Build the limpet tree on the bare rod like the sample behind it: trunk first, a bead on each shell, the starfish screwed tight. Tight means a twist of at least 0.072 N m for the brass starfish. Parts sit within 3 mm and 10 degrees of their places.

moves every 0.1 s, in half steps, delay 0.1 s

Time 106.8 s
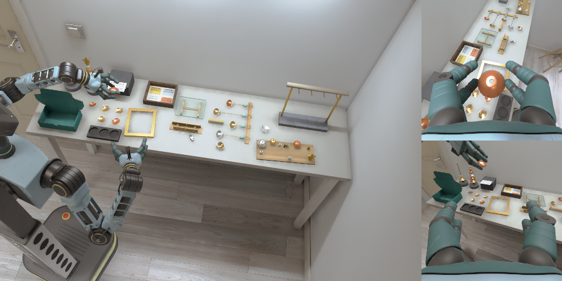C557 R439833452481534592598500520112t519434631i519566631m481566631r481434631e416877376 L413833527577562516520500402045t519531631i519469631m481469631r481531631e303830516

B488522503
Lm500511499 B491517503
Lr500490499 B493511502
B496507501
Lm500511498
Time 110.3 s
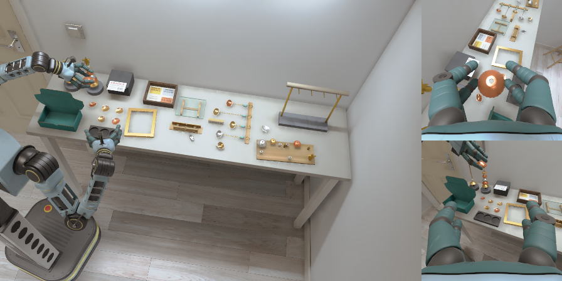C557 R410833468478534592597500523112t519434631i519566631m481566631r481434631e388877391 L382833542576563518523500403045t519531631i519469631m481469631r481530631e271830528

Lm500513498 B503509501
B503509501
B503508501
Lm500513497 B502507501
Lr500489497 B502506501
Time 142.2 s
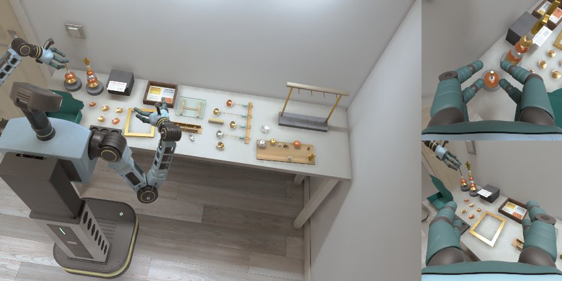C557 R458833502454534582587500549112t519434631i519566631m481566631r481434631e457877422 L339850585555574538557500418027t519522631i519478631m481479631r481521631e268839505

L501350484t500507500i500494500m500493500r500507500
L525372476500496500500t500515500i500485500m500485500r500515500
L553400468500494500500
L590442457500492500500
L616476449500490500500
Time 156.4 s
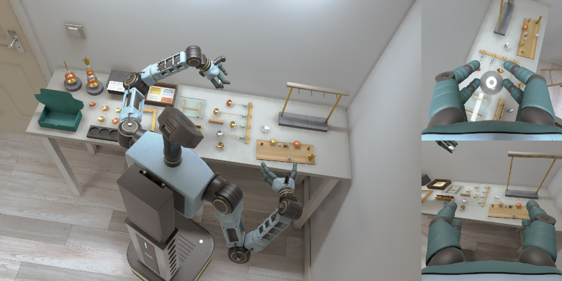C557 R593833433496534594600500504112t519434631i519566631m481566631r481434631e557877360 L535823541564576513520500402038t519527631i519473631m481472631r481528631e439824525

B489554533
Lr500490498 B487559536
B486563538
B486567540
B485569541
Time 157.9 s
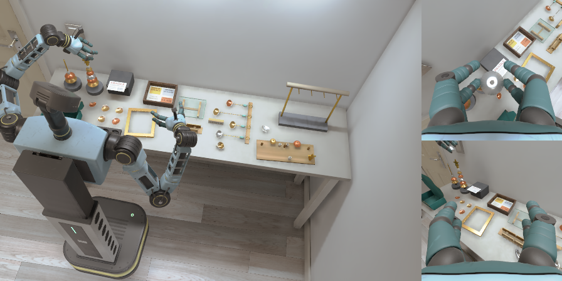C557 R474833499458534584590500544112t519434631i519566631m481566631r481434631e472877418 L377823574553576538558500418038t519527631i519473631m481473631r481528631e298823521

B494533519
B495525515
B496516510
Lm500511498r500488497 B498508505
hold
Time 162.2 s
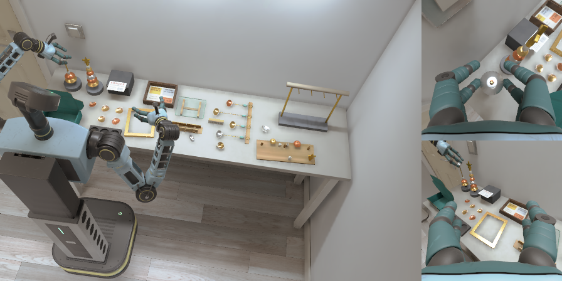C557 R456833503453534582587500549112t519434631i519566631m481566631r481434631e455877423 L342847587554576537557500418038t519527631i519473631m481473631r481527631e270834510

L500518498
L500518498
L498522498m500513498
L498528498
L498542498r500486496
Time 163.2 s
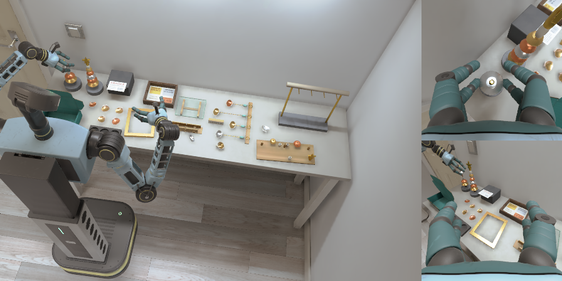C557 R456833503453534582587500549112t519434631i519566631m481566631r481434631e455877423 L342862588554576537557500418038t519527631i519473631m481472632r481527631e269839507

L500544498
L498532498t500506500i500495500m500509497r500492498
L498518498t500508500i500492500m500505498r500496498
Lm500504498r500497499
Lm500503498r500498499
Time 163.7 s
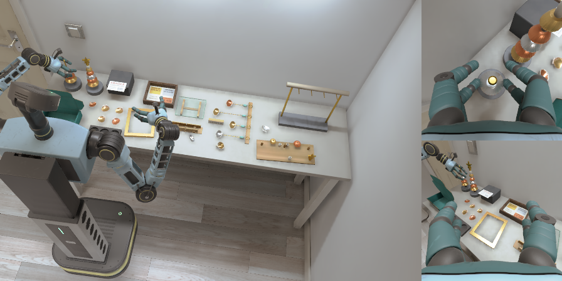C557 R456833503453534582587500549112t519434631i519566631m481566631r481434631e455877423 L342871588554576537557500418049t519533631i519468631m481472631r481528631e269842506

Lm500502499r500499499
Lm500500499r500500499
Lm500499500r500501500
Lm500498500r500501500
Lm500497501r500502501
Lm500496501r500504501
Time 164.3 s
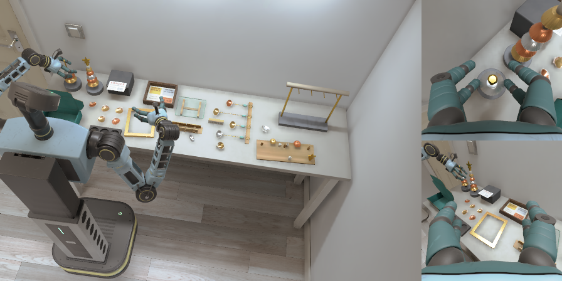C557 R456833503453534582587500549112t519434631i519566631m481566631r481434631e455877423 L342871588554576537557500418054t519535631i519465631m481470630r481530630e269842506

Lm500496501r500504501
hold
Lm500498500r500502500
Lm500498500
hold
L498498498t500502500i500498500m500497500r500503500
L490496490
L475492481
L457488469
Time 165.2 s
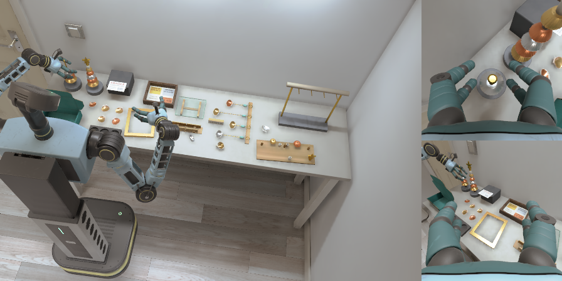C557 R456833503453534582587500549112t519434631i519566631m481566631r481434631e455877423 L342871587554576537557500418056t519536631i519464631m481464631r481536631e267842505

L445484459t500494500i500506500m500506500r500494500
L453474450500498500500t500488500i500512500m500512500r500488500
L470462443t500488500i500512500m500512500r500488500
L502444437500494500500i500508500
L530428432498492502500t500495499i500507499m500507499r500493499
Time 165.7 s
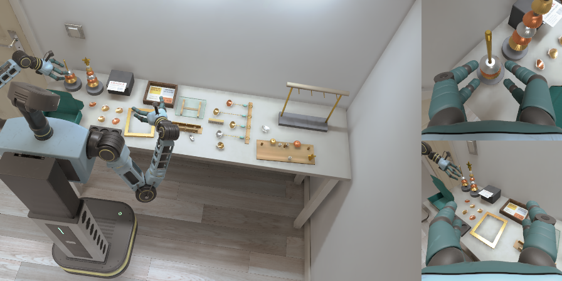C557 R456833503453534582587500549112t519434631i519566631m481566631r481434631e455877423 L334866579553575538558500419036t519526631i519474631m481473631r481527631e258839497

L551416428498490502500t500496500i500504500m500505500r500495500
L560408424498490502500t500496499i500505499m500505499r500495499
L562404423500488500500t500492498i500511497m500510497r500490497e513470525
L562404423500488500500t500499500i500501500m500501500r500499500
L559408426500488500500t500502501i500498501m500498501
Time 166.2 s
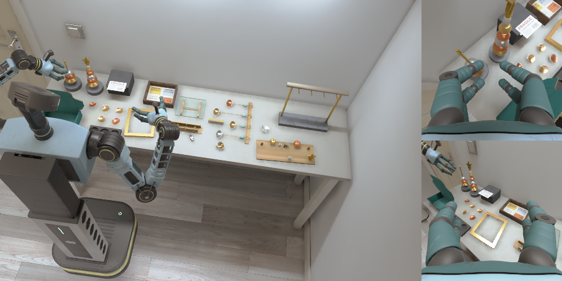C557 R456833503453534582587500549112t519434631i519566631m481566631r481434631e455877423 L342852567550576541563500423022t519519630i519481630m481481630r481519630e258836499

L556416432500490500500
L546432444500492500500
L533450458
L520470473
L509484485498498500500r500501500
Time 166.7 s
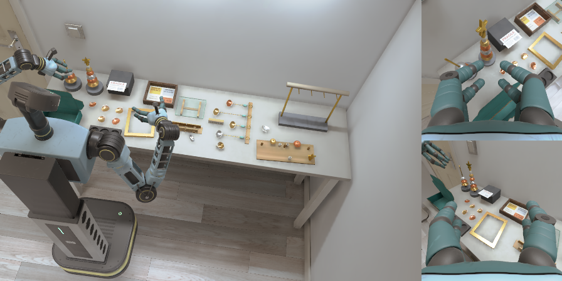C557 R456833503453534582587500549112t519434631i519566631m481566631r481434631e455877423 L352837555547576545568501427025t519521631i519479631m481479631r481520631e264831506

hold
hold
hold
hold
B500497498
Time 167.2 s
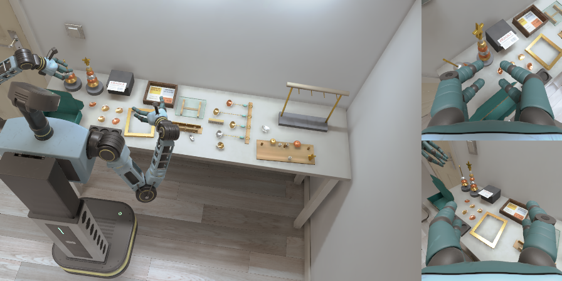C557 R456833503453534582587500549112t519434631i519566631m481566631r481434631e455877423 L354835553547577544569500428026t519521631i519479631m481479631r481521631e265830507

B500490492
B499479483
B498468474
B497458467
B497450460
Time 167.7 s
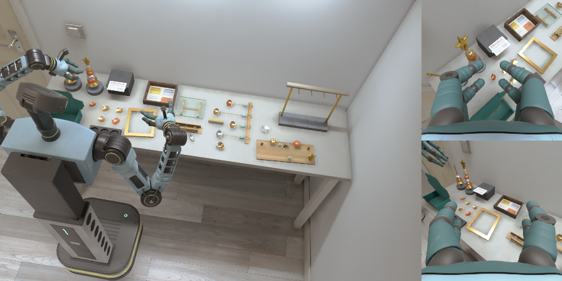C557 R473833494460534585590500543112t519434631i519566631m481566631r481434631e467877414 L374835551550576541564500423026t519521631i519479631m481479631r481521631e283830512

B496443455
B496440452
B496438450
B495438450
B495440452
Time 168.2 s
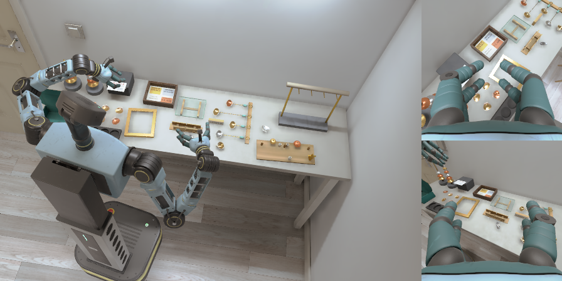C557 R510833470474534590596500528112t519434631i519566631m481566631r481434631e489877395 L422835542556577532551500414026t519521631i519479631m481479631r481521631e320830517

B496445456
B497451460
B497459467
B498469475
B499479483
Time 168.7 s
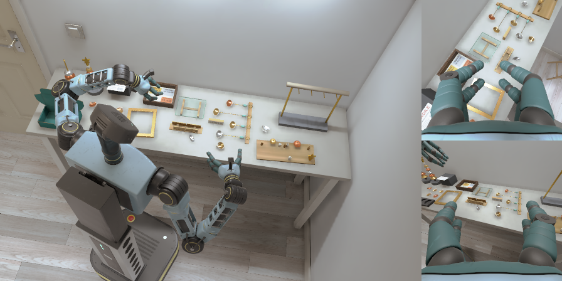C557 R541833442487534593599500514112t519434631i519566631m481566631r481434631e509877369 L464835526559577524537500407026t519521631i519479631m481479631r481521631e362830516

B500490491
B503494494
B509489489
B517478478
B523468467
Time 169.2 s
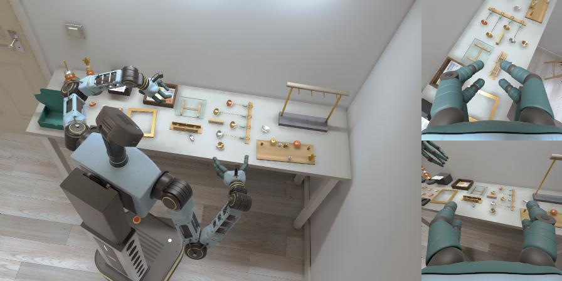C557 R549832435493534594600499508112t519434631i519566631m481566631r481434631e517877362 L477835523562576521532500405026t519521631i519479631m481479631r481521631e379830518

B529459459
B533453453
B536448449
B537446446
B537447446
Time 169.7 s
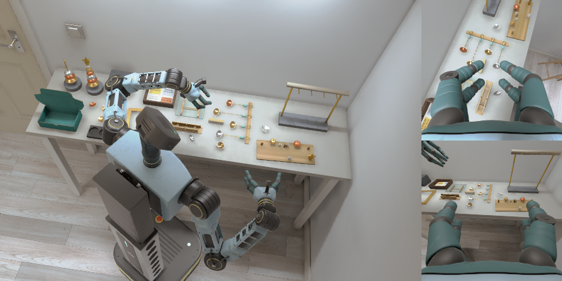C557 R581833418507534594600500493112t519434631i519566631m481566631r481434631e534877353 L524835516563577511517500401026t519521631i519479631m481479631r481521631e419830526

B535449448
B532453453
B528459459
B523468467
B517477476
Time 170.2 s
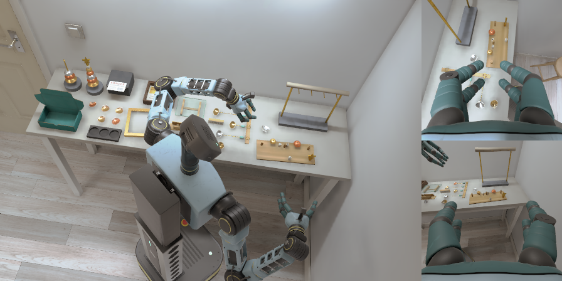C557 R614833390524534591597501474112t519434631i519566631m481566631r481434631e556877334 L576835497564577499499500400026t519521631i519479631m481479631r481521631e479830527

B509487487
hold
hold
hold
hold
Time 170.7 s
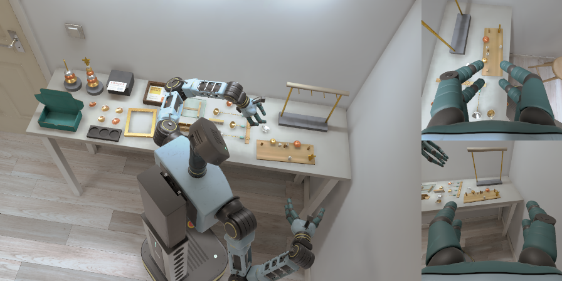C557 R615833387526534590596500472112t519434631i519566631m481566631r481434631e558877332 L580835495565576498496500400026t519521631i519479631m481479631r481521631e485830526

hold
hold
hold
hold
hold
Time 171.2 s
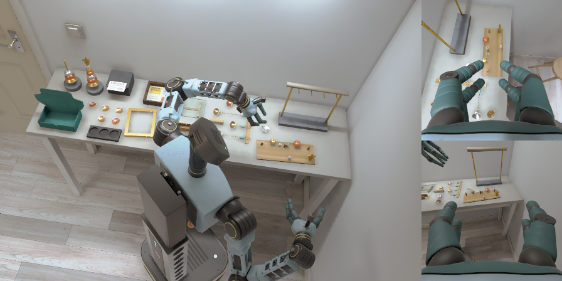C557 R616833387526534590596500472112t519434631i519566631m481566631r481434631e559877332 L581835495564577498496500400026t519521631i519479631m481479631r481521631e486830526

hold
hold
L509510496
L522524492500498500500
L546546485500494500500
L567566479500492500500
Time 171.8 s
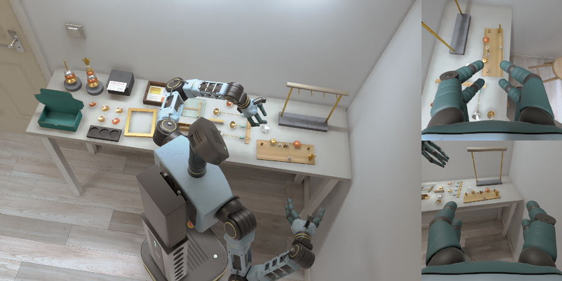C557 R616833387526534590596500472112t519434631i519566631m481566631r481434631e559877332 L582836495564577498496500400026t519521631i519479631m481479631r481521631e487831526

L585582472500490500500
L596594470500488500500
L600600467500488498500
L600602467500488498500
L600604467500488498500
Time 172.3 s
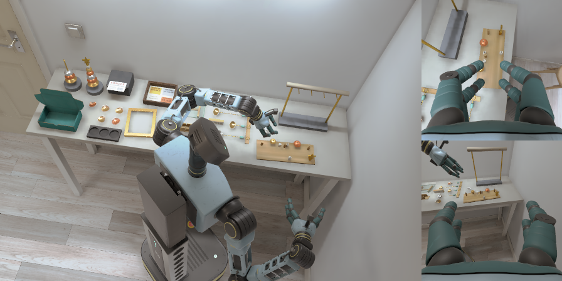C557 R616833387526534590596500472112t519434631i519566631m481566631r481434631e559877331 L600854490564577502504499400026t519521631i519479631m481479631r481521631e503839520

L600604467502488498500e576534448
L598600468502490498500
L594596470502492498500
L583586472500494498500
L572576475500494498500
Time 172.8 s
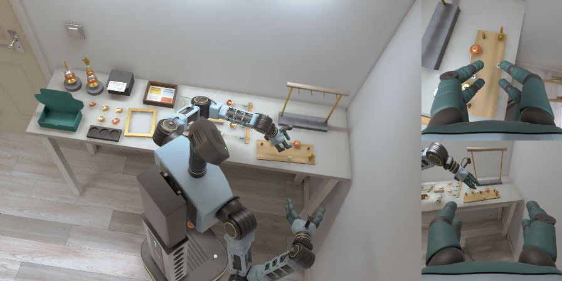C557 R616833387526534590596500472112t519434631i519566631m481566631r481434631e559877331 L620873484563577507511500401026t519521631i519479631m481479631r481521631e517845509

L557560481
L544548484
L526530491
L513516494
hold
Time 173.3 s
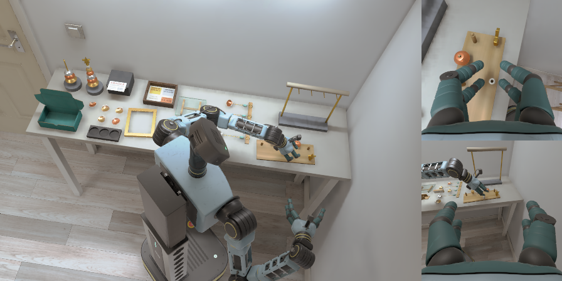C557 R616833387526534590596500472112t519434631i519566631m481566631r481434631e559877331 L630884481563577508513500401026t519521631i519479631m481479631r481521631e523847502

hold
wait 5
L495498503
hold
hold
hold
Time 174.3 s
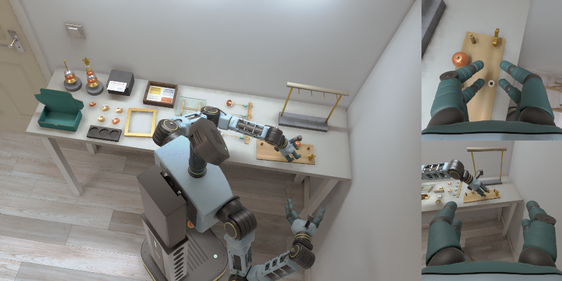C557 R616833387526534590596500472112t519434631i519566631m481566631r481434631e559877331 L631884481563577508513500401026t519521631i519479631m481479631r481521631e523848502

hold
L498510502
L496522501
L496530501
L496530499e496506497
L496530499
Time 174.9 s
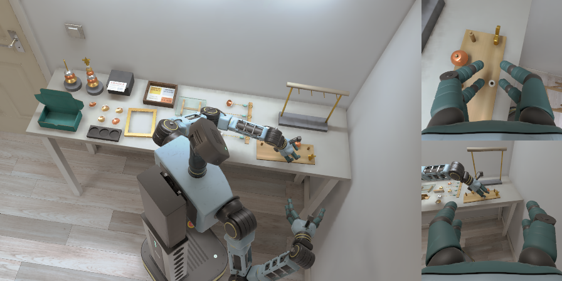C557 R616833387526534590596500472112t519434631i519566631m481566631r481434631e559877331 L630888481563577508513500401026t519521631i519479631m481479631r481521631e523849501

L496526499
hold
L496510501
hold
Lt500495500i500505500m500505500r500496500
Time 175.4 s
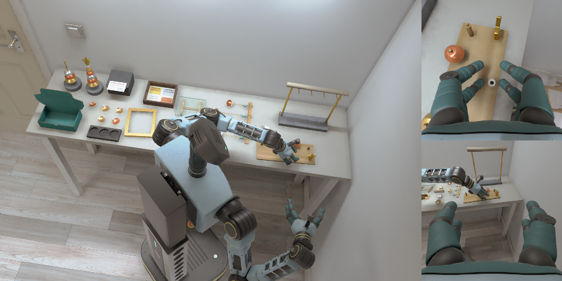C557 R616833387526534590596500472112t519434631i519566631m481566631r481434631e558877332 L630892481563577508513500401026t519521631i519479631m481479631r481521631e523850501

hold
L498498500t500494500i500505500m500505500r500496500
Li500504500m500504500r500496500
Lt500497499i500504499m500504499r500496499
Lt500494498i500510497m500509497r500491497
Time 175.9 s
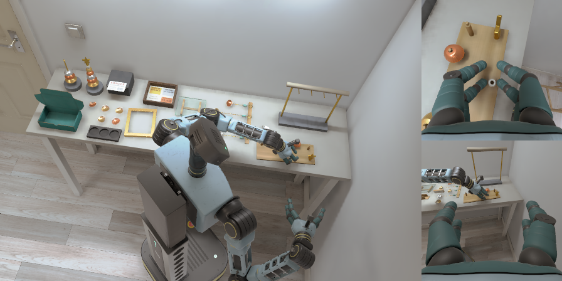C557 R616833387526534590596500472112t519434631i519566631m481566631r481434631e558877332 L630892481563577508513500401014t519515631i519485631m481485631r481516631e522850501

Lt500499500i500501500m500501500r500499500
Lt500501501i500498501r500500501
Lt500503501m500499501
hold
Li500499500
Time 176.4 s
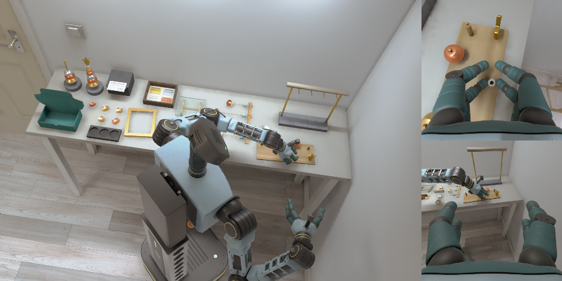C557 R616833387526534590596500472112t519434631i519566631m481566631r481434631e558877332 L630892481563577508513500401010t519513631i519487631m481486631r481515631e522850501

hold
hold
L498488502t500498499i500504499m500504499r500496499
L496474501t500494498i500509497m500510497r500491497
L493452505t500491496i500514494m500515494r500486494
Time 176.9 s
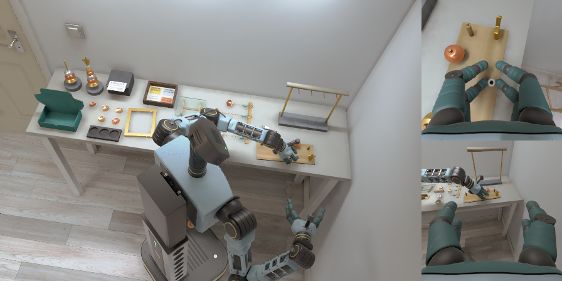C557 R616833387526534590596500472112t519434631i519566631m481566631r481434631e558877332 L630891481563577508513500401007t519512630i519489630m481487631r481514631e523850501

L487430512500502500500t500491496i500514494m500516493r500484493
L473410525500504500500t500495498i500509496m500515493r500485494
L459398543t500504502i500493503m500501500r500499500e472462549
L446390555500506500500t500504503r500499501e460456559
L439386563500506500500t500504502i500493503
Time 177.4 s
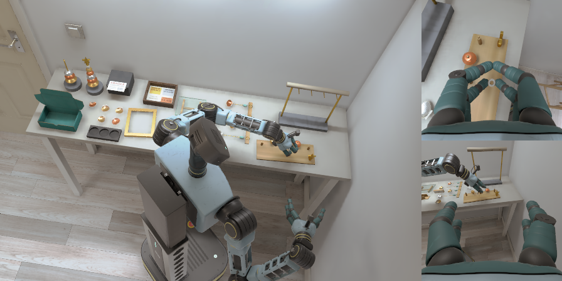C557 R616833387526534590596500472112t519434631i519566631m481566631r481434631e558877332 L626877485564577507511500401000t519509629i519493629m481487631r481514631e520846506

L436386565500508500500
L436384567500508500500r500497499
L434386566r500496499
L434384566500506502500m500503499
L433386568500506502500
